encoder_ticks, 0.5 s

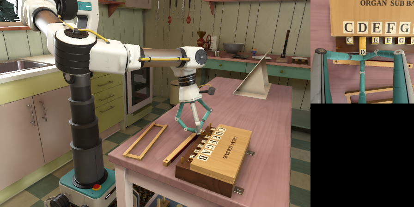R joints 69 27 -81 83 -123 78 -1, 617 -47 29, 28 -1 -96, -52 -84 -14, 0, tips 0 -3 166, 4 4 167, -4 3 167. Torso joints 410. Base. Camera 804 -779 438, -42 84 -35, 89 45 1
2833,2356,1125,2989,647,2932,2040,0,0,-3,166,4,4,167,-4,3,167,410,0,0,2048

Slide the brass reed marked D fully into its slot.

2841,2314,1138,2861,663,2898,1958,3,0,5,160,-9,-5,159,8,-5,158,410,0,0,2048
